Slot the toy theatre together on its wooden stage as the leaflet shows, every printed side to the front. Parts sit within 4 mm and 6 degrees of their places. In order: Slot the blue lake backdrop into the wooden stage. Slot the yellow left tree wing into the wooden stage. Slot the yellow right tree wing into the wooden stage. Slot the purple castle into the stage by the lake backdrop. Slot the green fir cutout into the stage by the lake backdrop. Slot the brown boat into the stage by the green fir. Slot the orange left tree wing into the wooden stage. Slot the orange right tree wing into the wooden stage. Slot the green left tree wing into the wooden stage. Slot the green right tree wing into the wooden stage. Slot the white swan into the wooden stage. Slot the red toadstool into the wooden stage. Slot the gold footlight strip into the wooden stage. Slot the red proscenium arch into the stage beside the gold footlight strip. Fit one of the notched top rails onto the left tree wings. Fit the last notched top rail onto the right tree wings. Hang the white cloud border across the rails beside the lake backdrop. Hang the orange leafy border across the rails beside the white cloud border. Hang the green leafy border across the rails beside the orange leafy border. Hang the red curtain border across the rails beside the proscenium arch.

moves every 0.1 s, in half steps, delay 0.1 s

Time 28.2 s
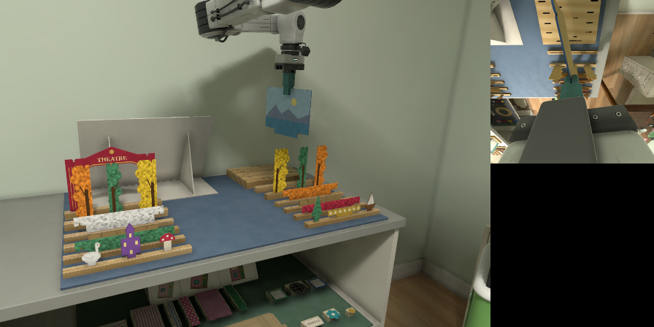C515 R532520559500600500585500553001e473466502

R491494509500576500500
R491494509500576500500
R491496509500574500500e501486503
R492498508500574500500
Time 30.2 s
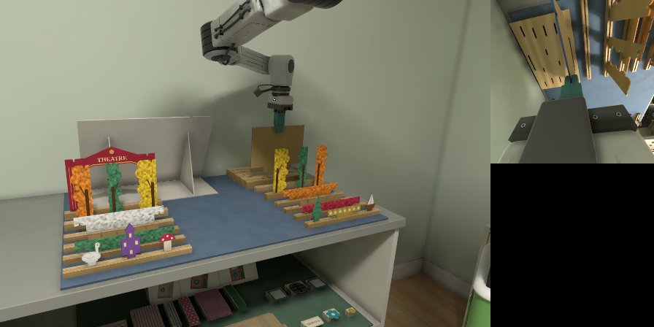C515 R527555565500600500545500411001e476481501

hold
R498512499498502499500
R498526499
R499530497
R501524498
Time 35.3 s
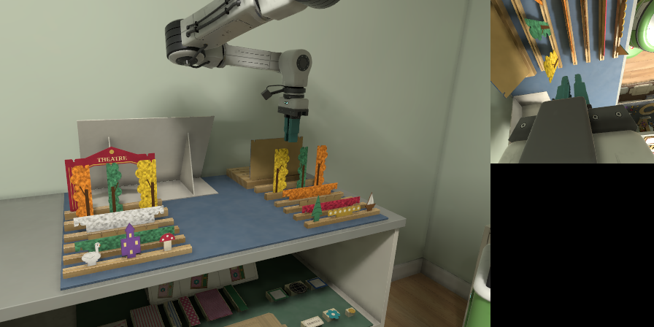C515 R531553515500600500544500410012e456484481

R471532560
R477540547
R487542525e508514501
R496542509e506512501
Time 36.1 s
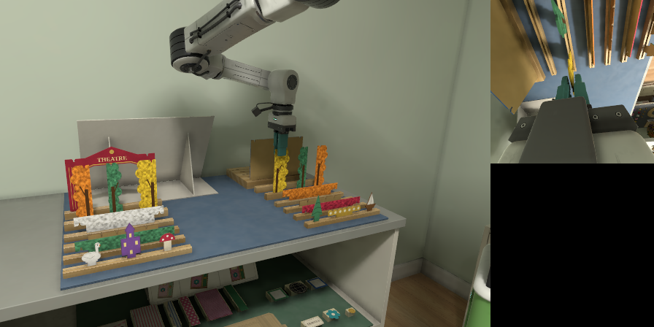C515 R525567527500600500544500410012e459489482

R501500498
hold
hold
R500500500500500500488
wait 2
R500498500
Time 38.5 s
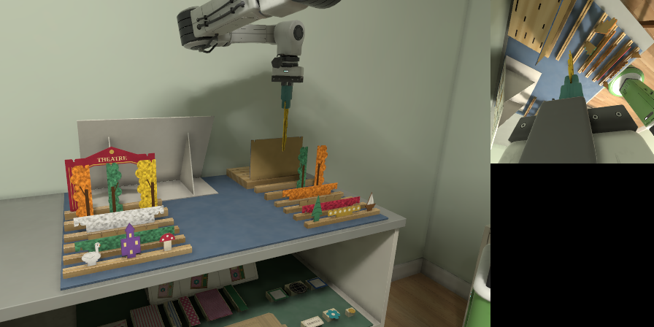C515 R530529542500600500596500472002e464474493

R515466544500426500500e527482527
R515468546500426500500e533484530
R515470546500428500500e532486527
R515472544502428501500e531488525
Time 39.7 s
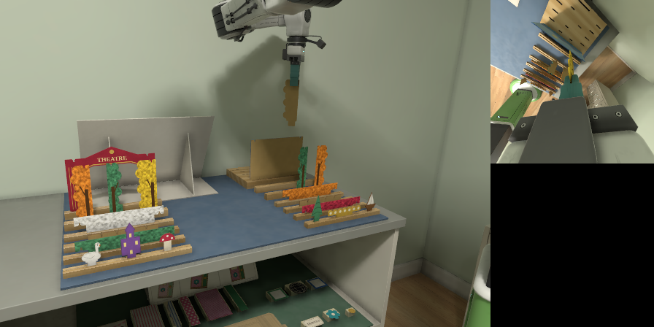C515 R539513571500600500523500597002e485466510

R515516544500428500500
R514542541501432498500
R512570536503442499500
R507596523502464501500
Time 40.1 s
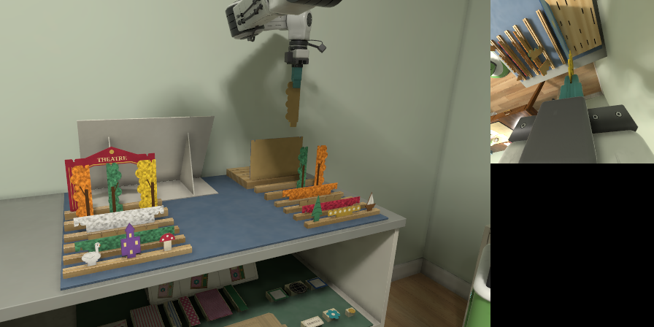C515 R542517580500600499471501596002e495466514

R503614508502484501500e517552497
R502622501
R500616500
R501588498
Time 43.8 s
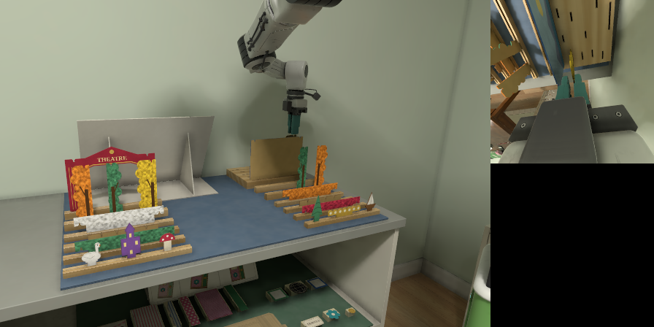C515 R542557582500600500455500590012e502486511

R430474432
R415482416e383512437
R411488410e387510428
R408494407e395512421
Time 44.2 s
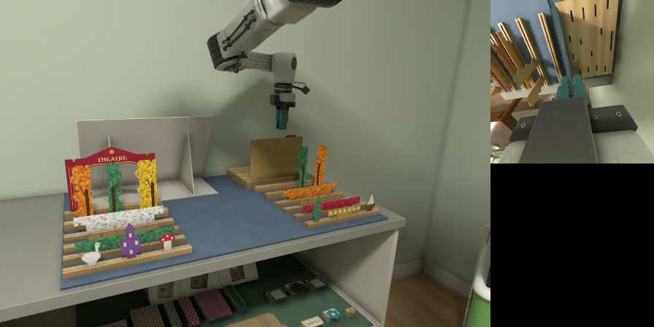C515 R527552567500600501456499590012e482487502

R408496407e405512414
R408496407e412510406
R408496407e421508402
R408500407e429506398
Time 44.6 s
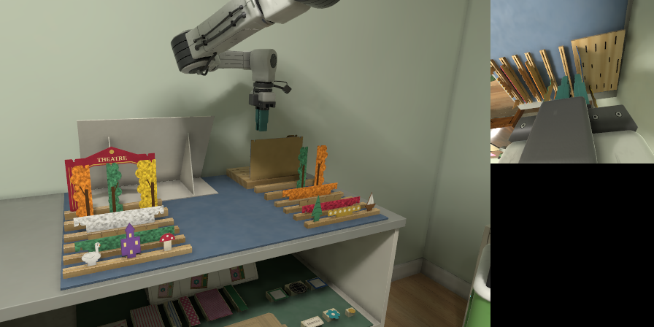C515 R508551548500600501456499590012e461490484

R408500407e435502395
R407500408e444500390
R407500408e452496387
R408502407e460492384
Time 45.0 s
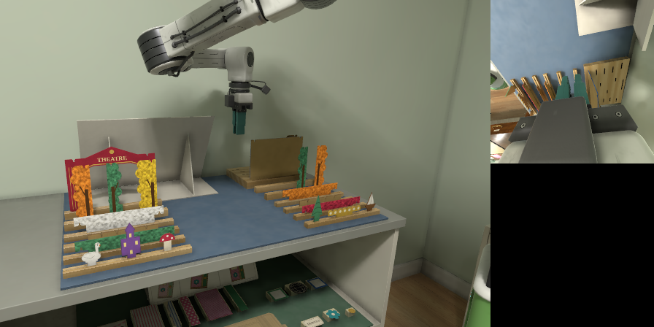C515 R488551529500600501455499590012e447490461

R408500407e467488382
R409500409e476488382
R409500409e485486382
R407500408e493484383
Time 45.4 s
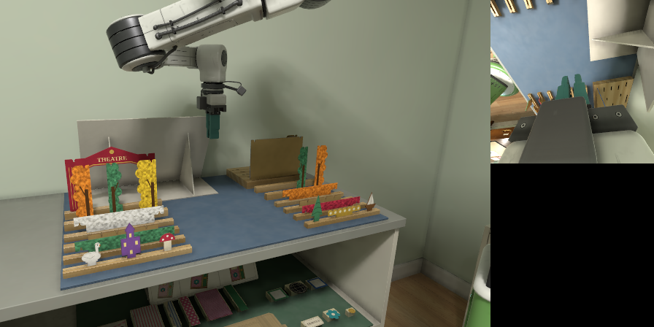C515 R469551509500600501456499590012e439488435

R407502408e499480388
R409502409e506478393
R411500410
R415500414
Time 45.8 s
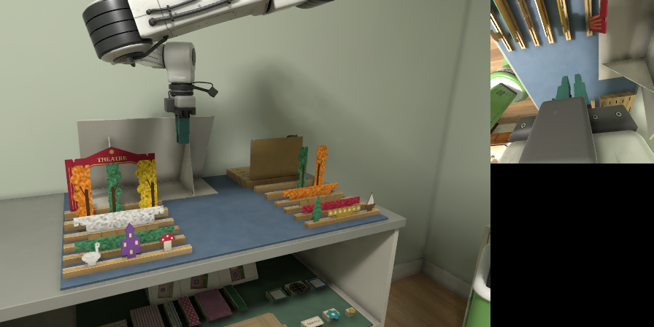C515 R449551490500600501456500590012e439485411

R423502422
R444502444e512486453
R466502468e505486474
R485502485e502494490
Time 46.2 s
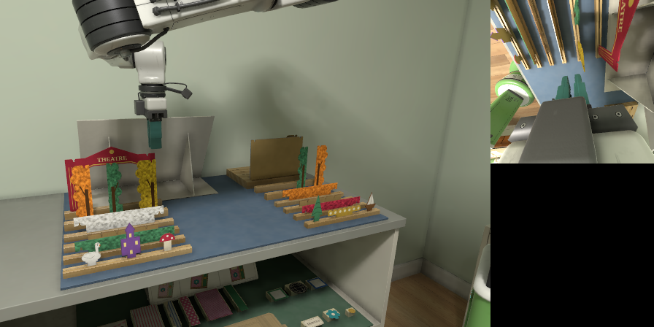C515 R435552476500600500456500590012e442482395

R494502493
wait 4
R500500500
hold
hold
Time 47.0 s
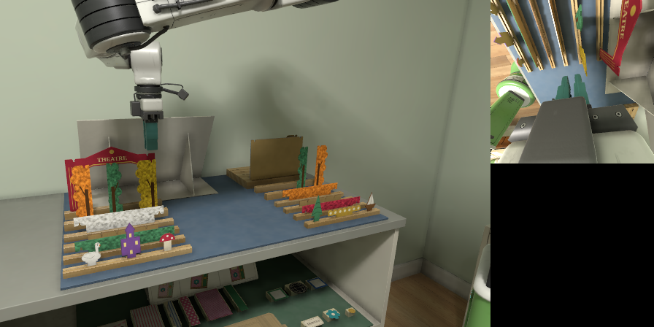C515 R434552474500600500456500590012e443481393

R495508511
R490520522
R485530533500502500500
R485536535
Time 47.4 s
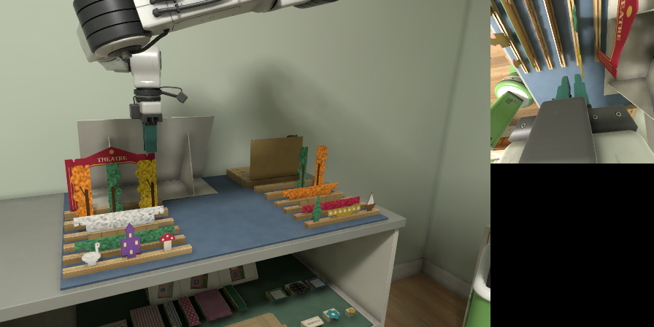C515 R432555477500600500456500590012e442483395

R489540524500502500500
R495542511
R500538504
R502530501e502510505
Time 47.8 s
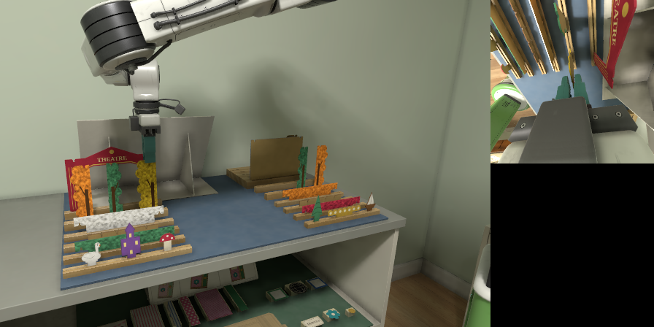C515 R430564482500600500457500590012e442487402

R501518498
hold
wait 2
R500500500500500500488
hold
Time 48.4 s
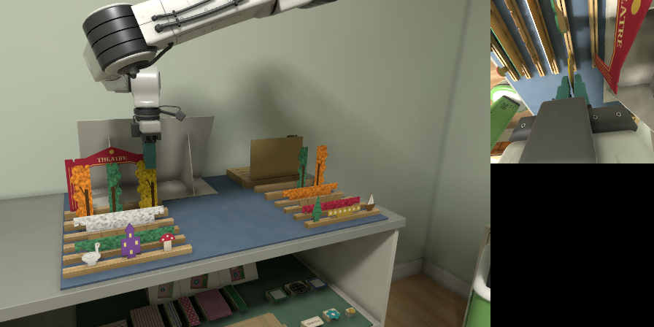C515 R430567482500600500457500590012e442489402

hold
hold
hold
hold
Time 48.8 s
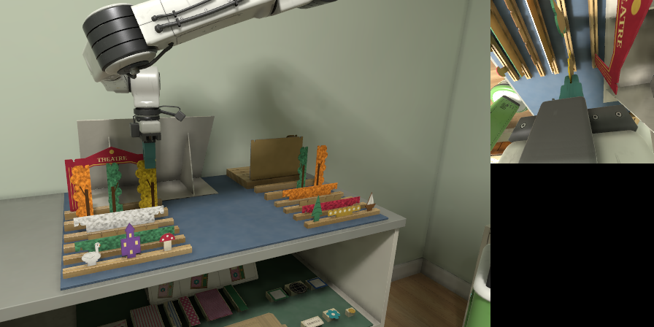C515 R430567482500600500457500590002e442489402

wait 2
R500476500
R500448500
R502414501
R503390503500502500500e484442493
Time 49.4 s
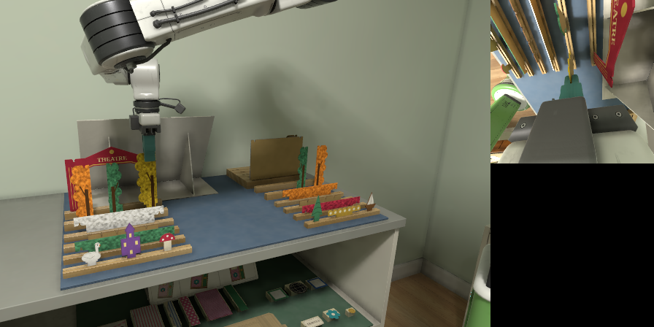C515 R430557482500600500457500590002e441485401

R509376510500510500500e479430502
R517376521500522500500e478428514
R532388536498540499500e477434531
R547406552498558499500e478446549
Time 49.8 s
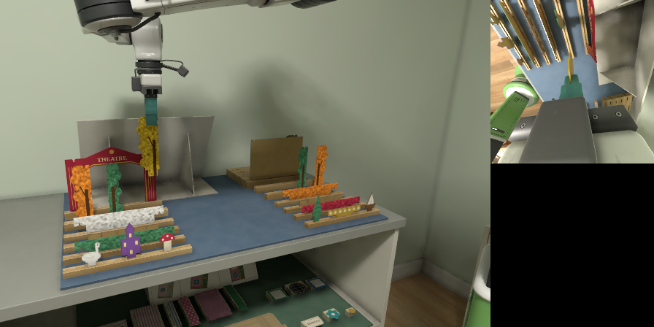C515 R434532486500600500472500596002e437470403

R557432563500570500500
R560458566500574500500e486488570
R560480568500574500500e490498577
R560492568501574498500e494498578
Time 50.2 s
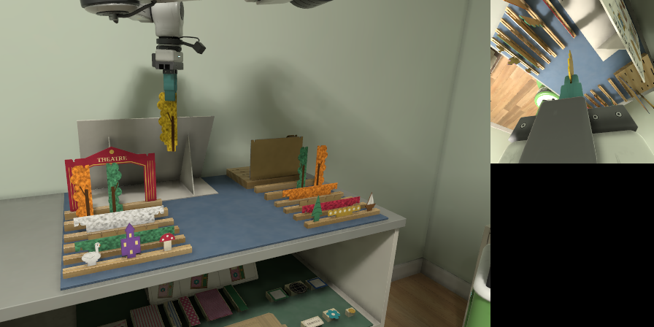C515 R446522500500600500525500597002e434465418

R560500568500574500500e497494582
R560506566500574500500
R560508568500574500500
R560506568500574500500
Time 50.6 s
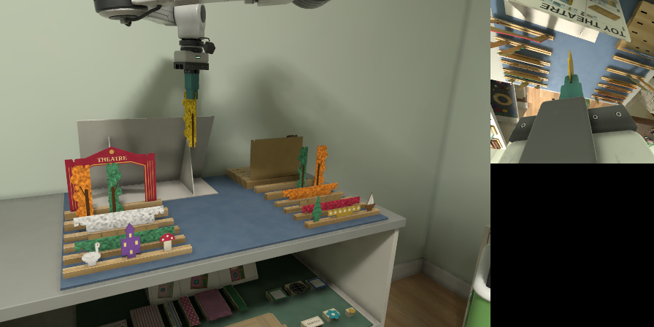C515 R457522512500600500567500575002e433465431

R560506568500574500500e513498584
R560508566501576498500e516496582
R560508566501576498500e521496581
R560508566502574501500e525498581
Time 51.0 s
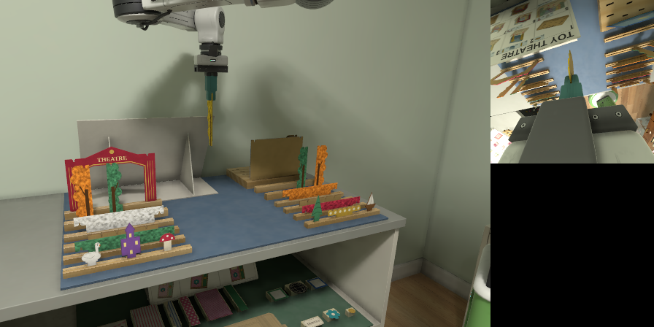C515 R472524528501600499598499521002e437465454

R560508566502574501500e530498581
R560508566500574500500e536506582
R560510568500574500500e538512576
R560514568502576501500e542512573
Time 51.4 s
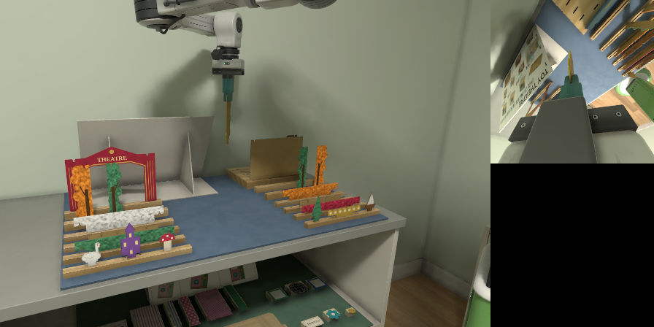C515 R483526541500600499597500474002e442465467

R560522566502576501500
R560530566500574500500
R557550565500572500500
R553570558502566501500
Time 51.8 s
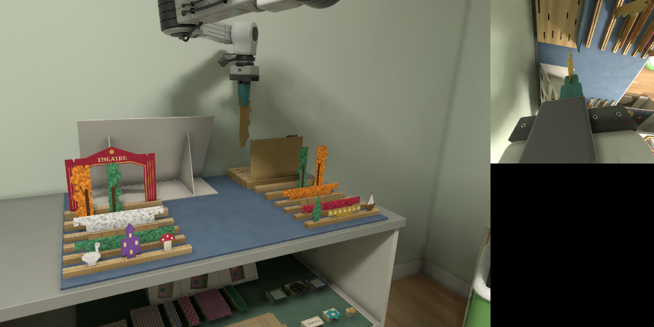C515 R495532555500600499569499427002e452468483

R537586540503546499500e544536539
R519592522503524499500
R506574507
R502548501
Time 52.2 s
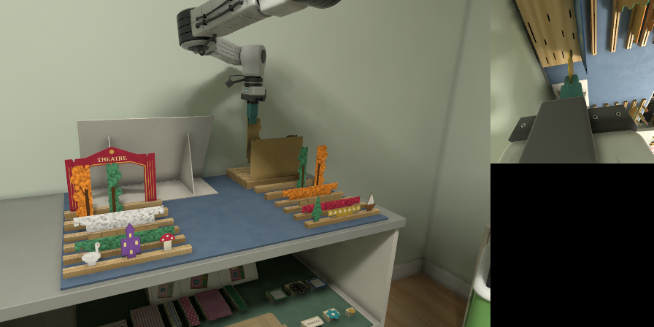C515 R502550562500600500545500411002e462475491

R500522500500500500500
R498512499
hold
hold
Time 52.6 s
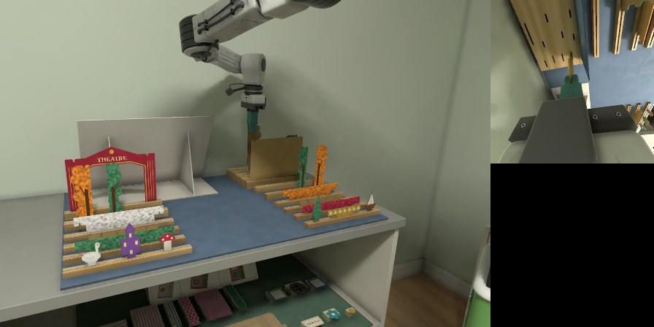C515 R502555563500600500544500410002e464480491

hold
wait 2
R501512498
R499526497
R498528499
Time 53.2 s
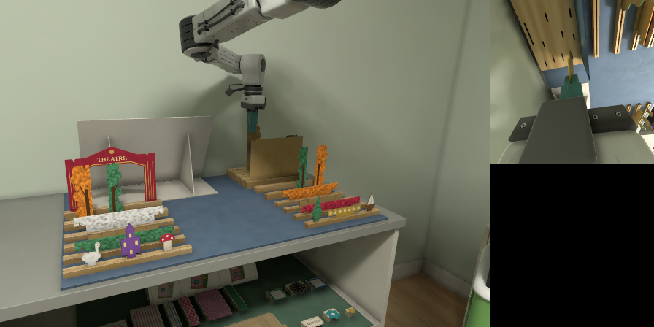C515 R502555563500600500545500411002e464480491

R500524500502500501500
R503524499
R501524498
R498522499
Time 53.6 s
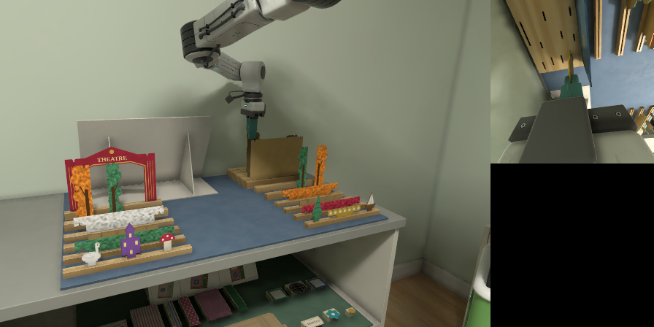C515 R502561562500600500545500411002e465484491

R500522500
R502514501
hold
hold
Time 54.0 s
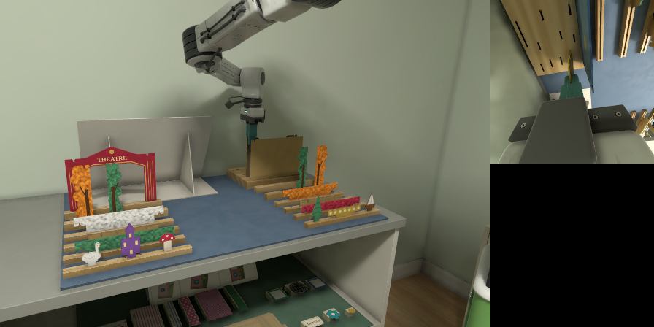C515 R502566562500600500545500411002e466486491

R500500500500500500510
hold
hold
hold
hold
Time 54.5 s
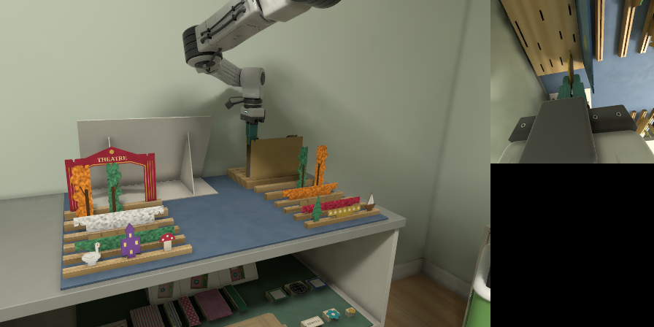C515 R502566562500600500545500410012e466486491

hold
hold
hold
R500478500500500500524e494482504
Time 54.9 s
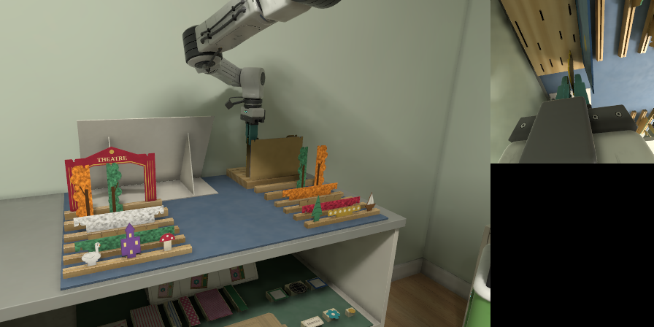C515 R502566562500600500545500410012e466486491

R501456498
R504444491
R511448476
R524466447
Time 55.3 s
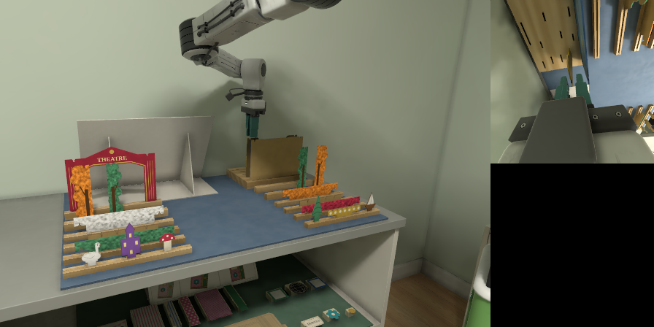C515 R502557561500600500545501411021e464482491

R538486419e467494466
R545506404498502499500e469504462
R545518404
R546538402
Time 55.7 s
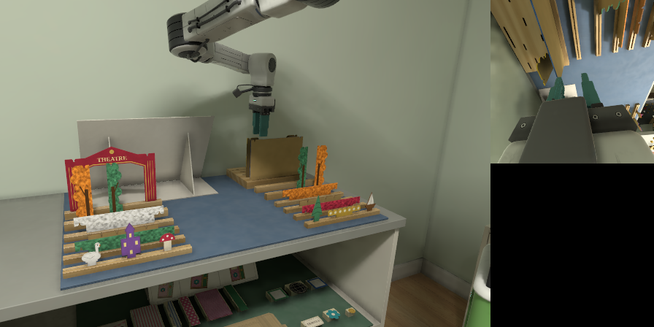C515 R510555544500600500544501410036e457480484

R542554405
R534578423e501546474
R525596448e511550481
R514606473e519554487
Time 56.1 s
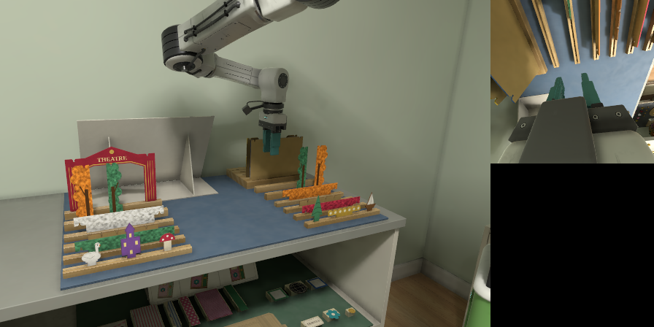C515 R519571526500600500544500410036e456491476

R505602489500502500500e524552491
R501576498
R500544500
R500522500
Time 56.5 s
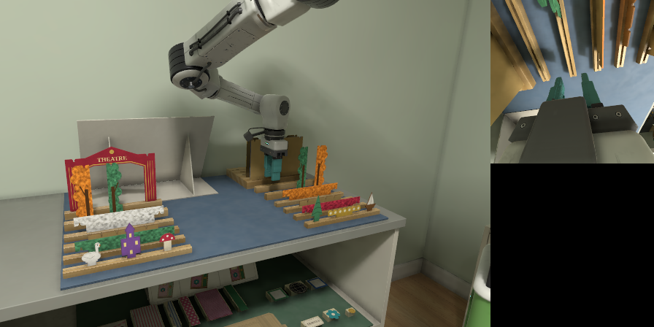C515 R519587524500600500543500410036e459499475

R500512500
hold
hold
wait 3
R500518500
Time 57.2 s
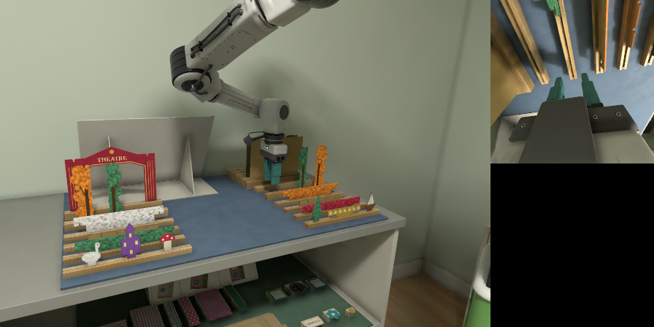C515 R519590524500600500543500410036e460500475

R498538499
R498546499
R500542500
R503538499
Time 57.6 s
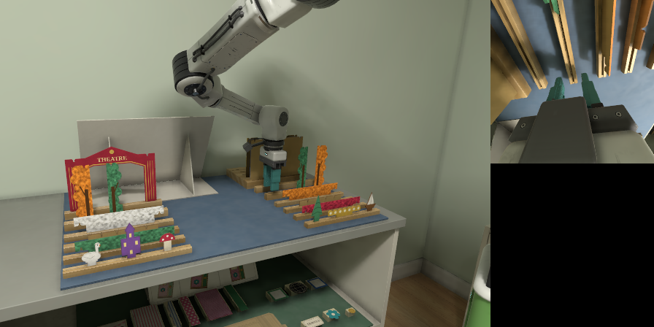C515 R519596524500600500543500410036e462504474

R500532500
R501518498
R502506496
R502500495
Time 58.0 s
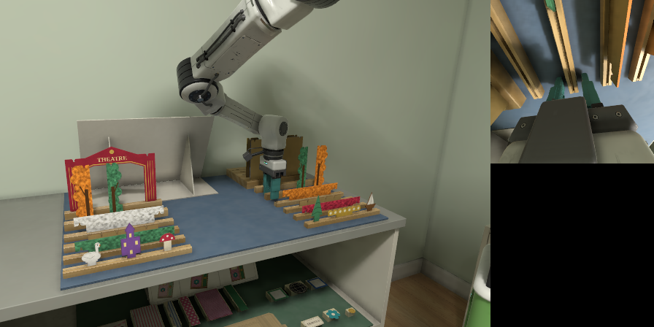C515 R519603524500600500543500410036e465507474

R502498495
R502498496
hold
hold
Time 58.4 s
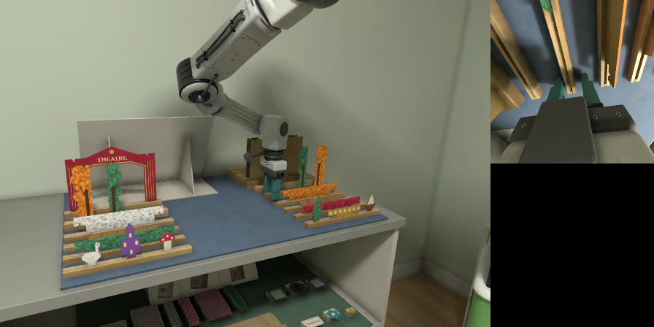C515 R520603523500600500543500410036e465507473

R501500498e498494504
R502500496
R502498495
R503498493
R504500491
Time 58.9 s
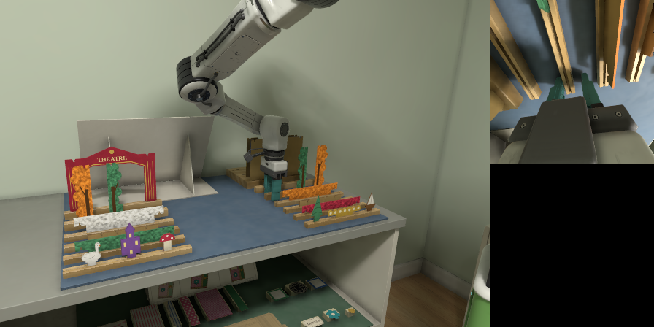C515 R520603523500600500543500410036e464507474

R505500489
R509500484
R512500479
R514500473
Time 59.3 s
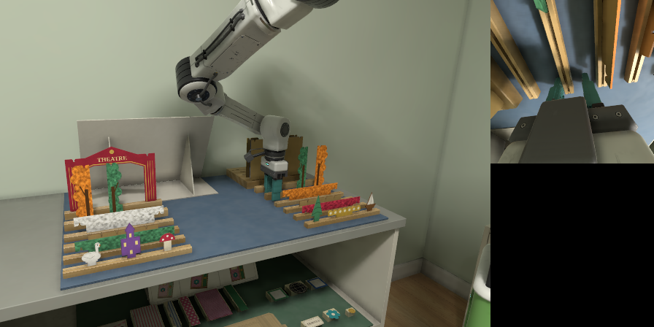C515 R520603522499600501543501410038e464507473

R516500470
R516500468
R517500472
R516500474
